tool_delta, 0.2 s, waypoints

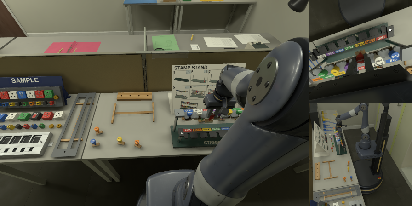R 263 520 365, 0 100 0, -100 0 -3, 22. Head -3 50. Camera 717, 0 77 64, 100 0 0

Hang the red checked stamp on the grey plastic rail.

R481501502500500501478 E499500
